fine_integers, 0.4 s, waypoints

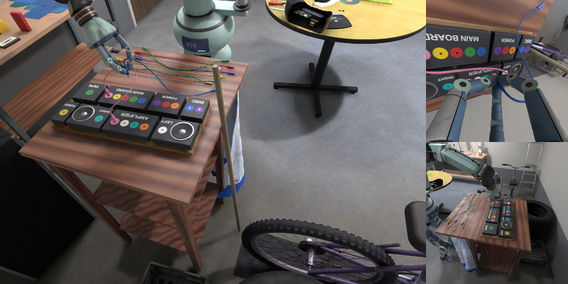R 637 -4 1037, 17 53 -83, 31 77 56, 6, tips 0 -10 144, 10 5 145, -10 5 145. Base. Camera 1195 456 1478, -60 -21 -77, -27 96 -5
63722,-450,103699,5422,28850,8877,586,0,-960,14363,1049,515,14550,-1014,545,14535,0,0,0

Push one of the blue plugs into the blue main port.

63503,532,98279,5453,28710,9074,0,0,120,13863,-1056,-583,13251,984,-559,13235,17,-35,3
